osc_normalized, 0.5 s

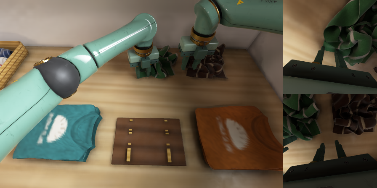R 598 -186 861, 6 -1 -100, 8 -100 1, 33. L 617 -7 794, -1 0 -100, 24 -97 0, 33. Base. Head 0 54. Camera 196 0 1235, 58 0 -81, 0 -100 0

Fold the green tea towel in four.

[0.000, 0.000, 0.000, 0.000, 0.000, 0.000, 0.40, 0.000, -0.002, -0.029, -0.001, -0.005, 0.001, 0.53, 0.000, 0.000, 0.000, 0.000, 0.000]
